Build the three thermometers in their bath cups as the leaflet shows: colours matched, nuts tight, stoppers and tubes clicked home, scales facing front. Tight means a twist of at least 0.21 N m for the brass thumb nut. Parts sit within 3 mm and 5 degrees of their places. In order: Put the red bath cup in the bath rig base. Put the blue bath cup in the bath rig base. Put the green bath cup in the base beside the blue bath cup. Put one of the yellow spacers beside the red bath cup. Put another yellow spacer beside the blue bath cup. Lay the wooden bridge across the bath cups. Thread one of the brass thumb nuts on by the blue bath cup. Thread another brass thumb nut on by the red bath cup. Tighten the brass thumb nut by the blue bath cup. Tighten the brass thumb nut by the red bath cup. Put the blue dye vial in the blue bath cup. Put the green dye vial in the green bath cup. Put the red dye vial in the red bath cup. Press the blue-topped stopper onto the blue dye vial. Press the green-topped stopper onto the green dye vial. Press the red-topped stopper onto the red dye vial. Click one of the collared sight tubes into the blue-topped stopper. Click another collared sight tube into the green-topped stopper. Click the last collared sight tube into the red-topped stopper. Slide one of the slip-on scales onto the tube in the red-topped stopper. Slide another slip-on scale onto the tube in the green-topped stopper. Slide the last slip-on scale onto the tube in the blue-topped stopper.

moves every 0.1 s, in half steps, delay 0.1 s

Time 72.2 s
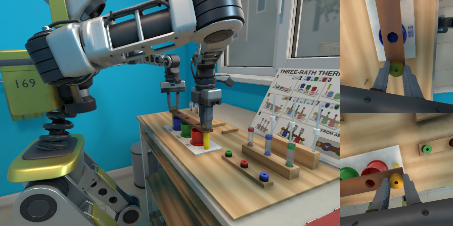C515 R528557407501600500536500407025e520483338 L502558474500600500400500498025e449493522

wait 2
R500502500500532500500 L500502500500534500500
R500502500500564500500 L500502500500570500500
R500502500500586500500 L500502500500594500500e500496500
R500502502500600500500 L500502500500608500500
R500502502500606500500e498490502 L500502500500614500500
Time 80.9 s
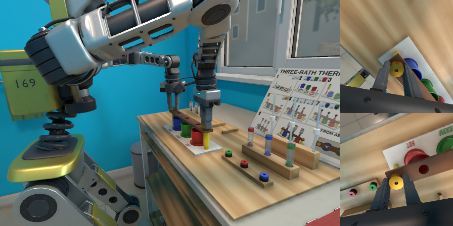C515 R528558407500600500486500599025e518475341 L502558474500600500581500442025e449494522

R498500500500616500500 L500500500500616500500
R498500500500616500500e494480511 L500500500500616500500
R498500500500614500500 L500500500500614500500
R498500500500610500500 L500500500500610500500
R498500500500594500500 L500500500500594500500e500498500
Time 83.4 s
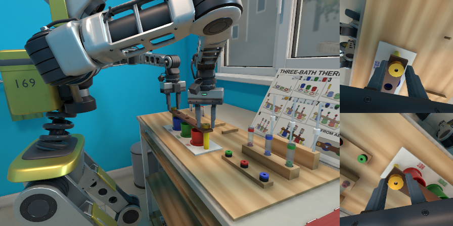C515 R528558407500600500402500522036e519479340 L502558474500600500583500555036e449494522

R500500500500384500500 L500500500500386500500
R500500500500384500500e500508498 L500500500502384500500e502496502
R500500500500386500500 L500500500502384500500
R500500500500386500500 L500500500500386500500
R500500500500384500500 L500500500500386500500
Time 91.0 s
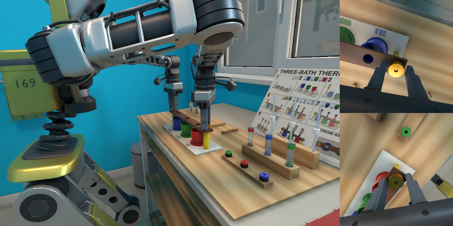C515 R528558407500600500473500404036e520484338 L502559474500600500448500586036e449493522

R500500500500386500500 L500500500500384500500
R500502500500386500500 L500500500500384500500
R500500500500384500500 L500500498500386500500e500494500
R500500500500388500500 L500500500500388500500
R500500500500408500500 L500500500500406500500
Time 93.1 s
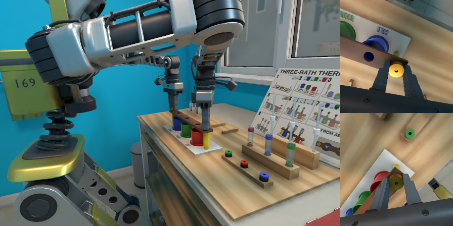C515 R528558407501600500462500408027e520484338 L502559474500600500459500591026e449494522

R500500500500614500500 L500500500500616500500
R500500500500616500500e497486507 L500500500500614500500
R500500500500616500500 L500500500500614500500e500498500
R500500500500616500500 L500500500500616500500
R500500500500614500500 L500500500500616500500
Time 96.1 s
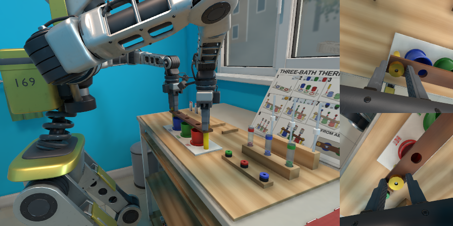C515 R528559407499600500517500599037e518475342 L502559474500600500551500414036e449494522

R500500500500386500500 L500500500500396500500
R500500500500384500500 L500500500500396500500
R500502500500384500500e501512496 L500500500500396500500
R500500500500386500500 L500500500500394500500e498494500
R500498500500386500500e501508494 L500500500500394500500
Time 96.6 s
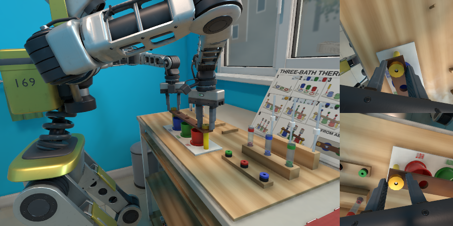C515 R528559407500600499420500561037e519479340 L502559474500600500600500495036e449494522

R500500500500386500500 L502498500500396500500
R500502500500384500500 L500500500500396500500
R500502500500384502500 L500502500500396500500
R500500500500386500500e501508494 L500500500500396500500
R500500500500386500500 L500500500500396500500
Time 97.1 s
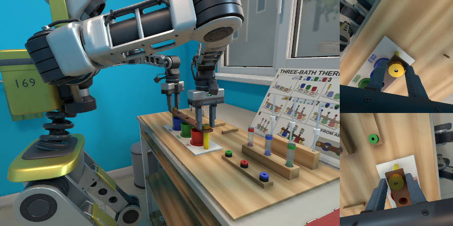C515 R528559407500600499409500458037e520482339 L502559474500600500559500580036e449493522

R500498500500384500500 L500500500500396500500
R500500500500384500500e501508494 L500500500500396500500
R500500500500386500500 L500500500500396500500
R500500500500386500500e500504498 L500500500500394500500e502496502
R500502500500384500500 L500500500500394500500
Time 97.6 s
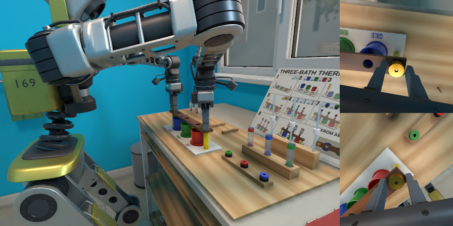C515 R528558407501600500495500400037e520484338 L502559474500600499466501594036e449494522

R500500500500384500500 L500500500502396500500
R500500500498386500500 L500500500500396500500
R500500500498390500500e500504502 L500500500500400500500e502496500
R500500500500406500500 L500500500500416500500
R500500500500430500478 L500500500500436500479
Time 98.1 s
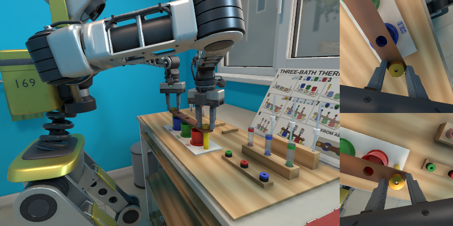C515 R528559407500600500584500446037e520486337 L502559475500600500403500526036e449493522

R500500500500462500500 L500500500500464500500
L500500500
hold
R500500502500500500500
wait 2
R500500502500532500500 L500500500500528500500
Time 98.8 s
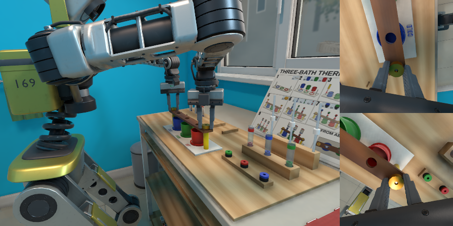C515 R528559407500600500595500468027e520487337 L502559474500600500400500504026e449493522

R500500502500566500500 L500500500500558500500
R500500502500588500500e499488504 L500500500500578500500
R500500502500596500500 L500500500500584500500
R500500502500576500500 L500500500500566500500
R500500502500550500500 L500500500500544500500
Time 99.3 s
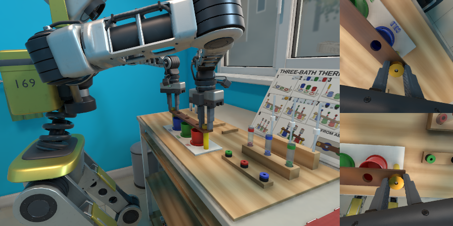C515 R528559407500600500555500417027e520485338 L502559474500600500419500559026e449494522

R500500502500538500500 L500500500500534500500
R500500502500536500500 L500500500500530500500e500494500
R500500502500536500500 L500500500500530500500
R500500502500542500500 L500500500500536500500
R500500500500566500500 L500500500500558500500
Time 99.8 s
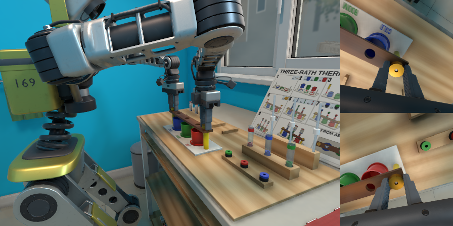C515 R528559407500600500522500402027e520485338 L502559474500600500442500582026e449493522

R500500500500586500500 L500500500500576500500
R500500500500574500500 L500500500500564500500
R500500500500550500500e498490502 L500500500500544500500
R500500500500538498500 L500500500500534500500
R500500500500536498500 L500500500500530500500
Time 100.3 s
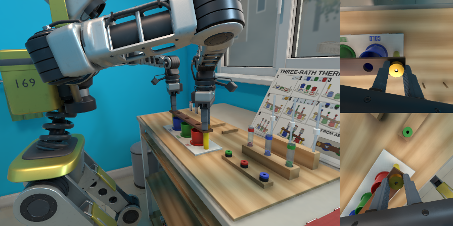C515 R528559407500600500463500407027e520484338 L502559474500600500492500600026e449494522

R500500500500534500500 L500500500500530500500e503494497
R500500500500538500500 L500500500500536500500
R500500500500564500500 L500500500500558500500
R500500500500592500500 L500500500500580500500
R500500500500604500500 L500500500500590500500
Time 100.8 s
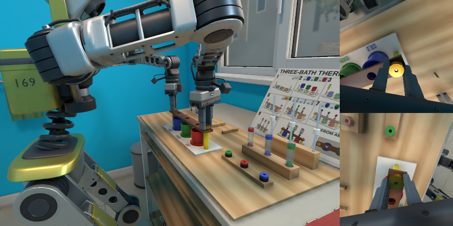C515 R528559407500600499424500435027e520483339 L502559474500600500534500594026e449494522

R500500500500606500500e497486505 L500500500500592500500
R500500500500606500500 L500500500500594500500e500496500
R500500500500600500500 L500500500500590500500
R500500500500576500500 L500500500500568500500
R500500500500550500500 L500500500500544500500
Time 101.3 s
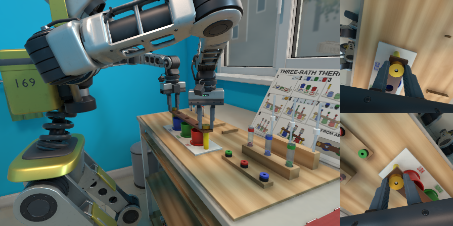C515 R528559407500600500403500524027e519480340 L502559474500600500593500537026e449494522

R500500498500538500500 L500500500500534500500
R500500498500534500500 L500500500500532500500
R498500500500534500500 L500500500500530500500
R498500500500536500500 L500500500500532500500
R498500500500544500500 L500500500500540500500
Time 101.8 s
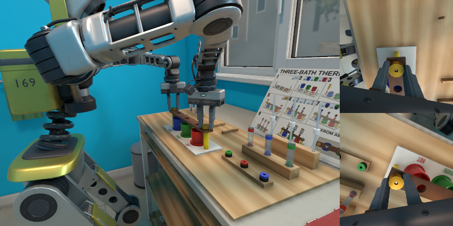C515 R528559407500600500418500557027e519479340 L502559474500600500600500506026e449494522

R498500500500552500500 L500500500500546500500e500496500
R498500500500548500500 L500500500500542500500
R498500500500540500500 L500500500500536500500
R498500500500536500500 L500500500500534500500
R498500500500534500500 L500500500500532500500
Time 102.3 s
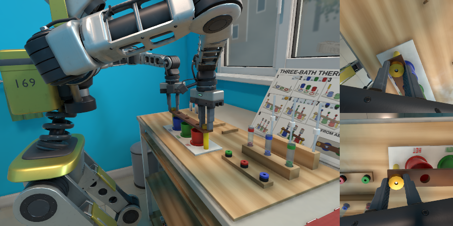C515 R529559407500600500448500585027e519479340 L502559474500600500595500469026e449494522

R498500500500526500500 L500500500500524500500
R500500500500488500500 L500500500500488500500
hold
hold
hold
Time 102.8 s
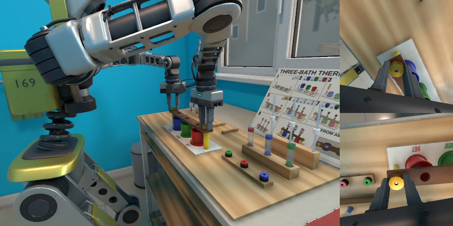C515 R528559407500600500452500588027e519478340 L502559474500600500594500465026e449494522

hold
L500500500500514500500
L500500500500530500500
L500500500500536500500
L500500500500534500500
L500500500500528500500
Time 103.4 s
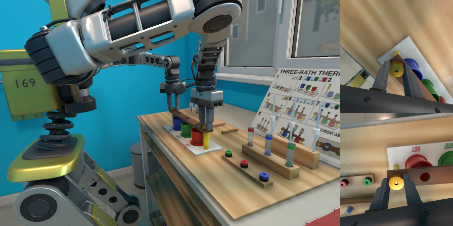C515 R528559407500600500452500588027e519478340 L502559474500600500586500448026e449494522

L500500500500520500500
L500500500500492500500
hold
hold
hold
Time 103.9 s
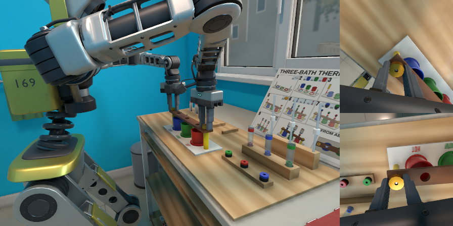C515 R528559407500600500452500587027e519478340 L502559474500600500584500445026e449495522

hold
R500500500500522500500 L500500500500522500500
R500500500500544500500 L500500500500544500500
R500500500500554500500 L500500500500554500500
R500500500500550500500 L500500500500552500500
R500500500500530500500 L500500500500534500500
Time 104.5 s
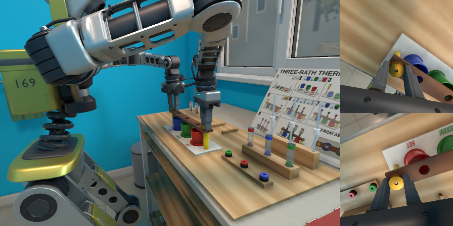C515 R528559407500600500481500598025e519478340 L502559474500600500564500423027e449495522

hold
hold
R500500500500516500500
R500500500500528500500
R500500500500534500500
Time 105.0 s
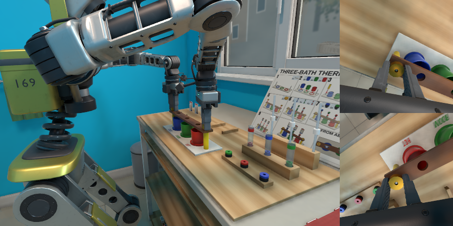C515 R528559407500600500496500600025e519477340 L502559474500600500556500417027e449495522

R500500500500532500500
R500500500500520500500
hold
R500500500500504500500
hold
R500500500500504500511 L500500500500500500510
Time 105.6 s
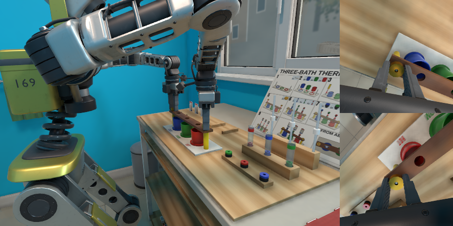C515 R528559407500600500513500599025e519477341 L502559474500600500556500417027e449495522

L500500500500500500509
hold
hold
R500498500 L500498500
R500486500 L500484500
R500472500500496500500 L500468500
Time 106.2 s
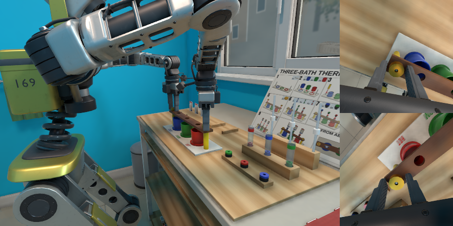C515 R528559407500600500514500599036e519477341 L502559474500600500556500417036e449495522

R502464498500478500500 L495452505
R505462497500456500503 L485444516
R518458490500432500500e495488485 L464444534e448476517
R531458481500414500500e494492481 L446450554
R539468473500404500500 L433468568
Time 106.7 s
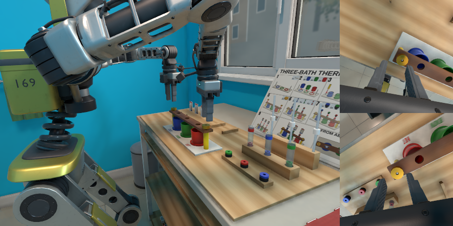C515 R530549406500600500483500599039e517474338 L498546478500600500556500417036e443490525

R545480472500400500500 L428486573
R551492469500398500500 L426496573
R553498468500396500500 L428500573
R552502466500396500500 L438502562
R550506467500396498500e502516489 L449502550
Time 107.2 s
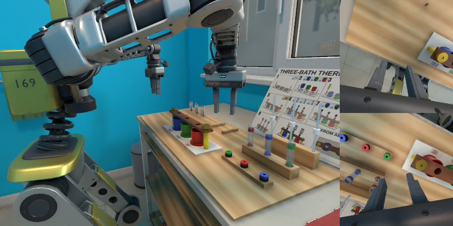C515 R543544398499600500410499544039e517478331 L479542497500600500556500417036e415493530

R550508467500396498500e500512490 L465502536
R551508469500396500500 L476500523
R553512468500396500500 L490500510
R553514468500398500500
R551516469500400500500 L500500500
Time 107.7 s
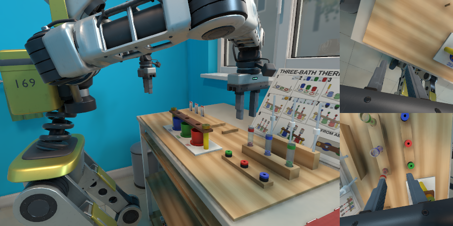C515 R557546389500600500413500450039e518483329 L470542506500600500556500417036e402496529

R547516472500406498500
R540520475500424498500
R529520482500444500500
R518518490500468500500
R509514494
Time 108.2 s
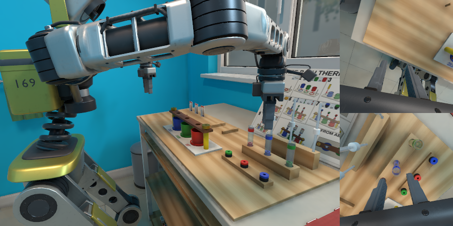C515 R569551382500600500472500404039e519489330 L470542506500600500556500417036e402496529

R503508497
hold
hold
hold
R498510500
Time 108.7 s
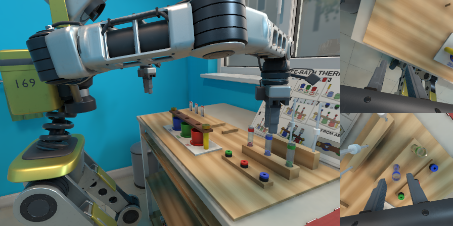C515 R570553381500600500476500403039e519490330 L470542506500600500556500417036e402496529

R497522503
R498532500
R500532500e500506502
R500524500
R500512502
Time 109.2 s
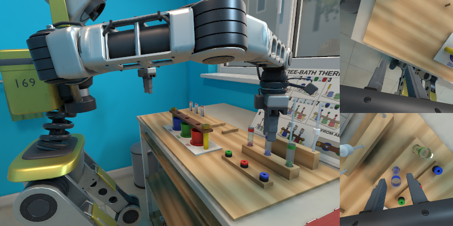C515 R569560381500600500476500403039e519492331 L470542506500600500556500417036e402496529

R500506500
hold
R500500500500500500473
hold
hold
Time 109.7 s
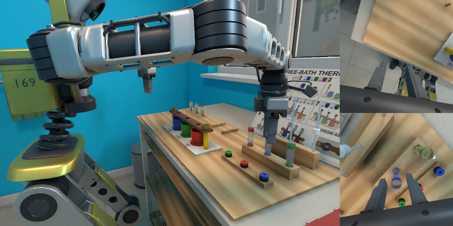C515 R569561381500600500476500403022e520492331 L470542506500600500556500417036e402496529

hold
hold
R500500500500500500493
R500500500500500500504
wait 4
R500486500
R500470500
R498448500
R498428502
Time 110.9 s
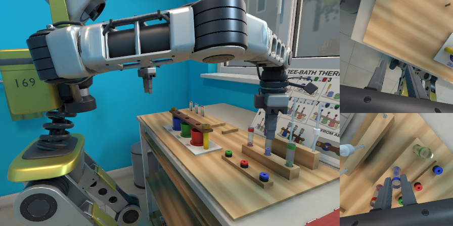C515 R569558381500600500476500403017e519491331 L470542506500600500556500417036e402496529

R494408509
R484398522
R466408544
R449426566
R438452581
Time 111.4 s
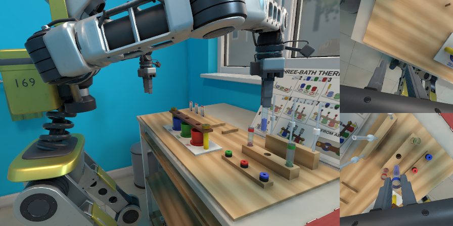C515 R565534387500600500476500403017e518481332 L470542506500600500556500417036e402496529

R431474590e499472543
R428490593
R428498593
R428502595
R428504595
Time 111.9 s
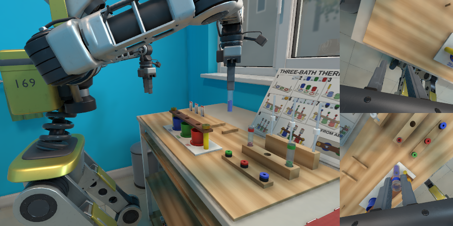C515 R547527411500600500476500403017e518474344 L470542506500600500556500417036e402496529

R426502596
R428502595
R428504593
R428504593e477492585
R428506595
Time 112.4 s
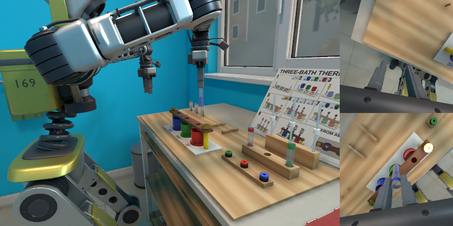C515 R527528437500600500476500403017e516473365 L470542506500600500556500417036e402496529

R432508592
R439514579
R452518561
R470520539
R484518522
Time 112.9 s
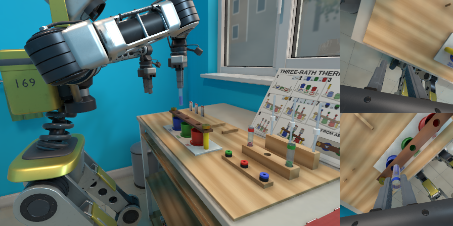C515 R509531459500600500476500403017e508475387 L470542506500600500556500417036e402496529

R494512509
R498504502
hold
hold
hold
R500506500
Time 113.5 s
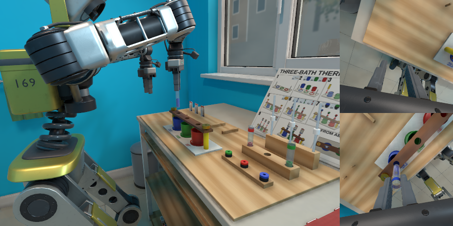C515 R507534462500600500476500403017e506476390 L470542506500600500556500417036e402496529

R500516500
R500530498
R500538498
R500532500
R502518500
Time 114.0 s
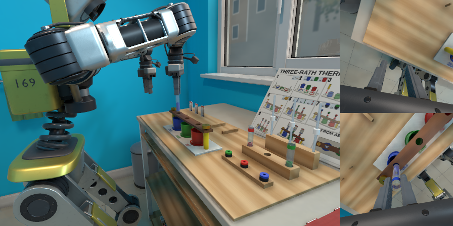C515 R507539462500600500476500403017e507479390 L470542506500600500556500417036e402496529

R500506500
R500502500
hold
hold
R500510500
R500526500
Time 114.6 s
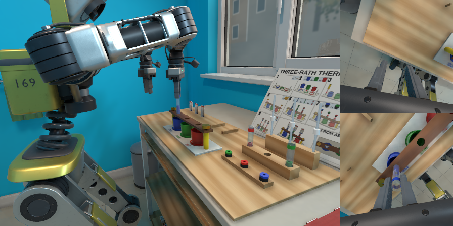C515 R507542462500600500476500403017e507480390 L470542506500600500556500417036e402496529

R500544500
R500554500
R500554500
R500546500
R500530500
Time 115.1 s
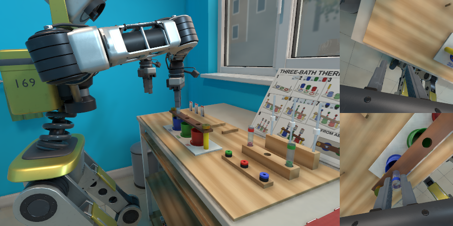C515 R507553462500600500476500403017e508486391 L470542506500600500556500417036e402496529

R500516500
R500506500
R500502500
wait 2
R500502500500500500512
hold
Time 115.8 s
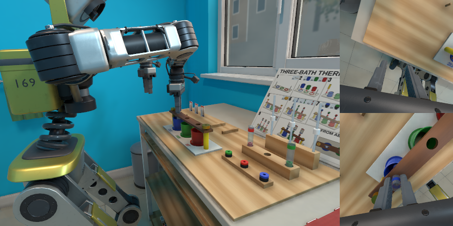C515 R507558462500600500476500403017e508489391 L470542506500600500556500417036e402496529

hold
hold
R500494500
R500488500
R500478500
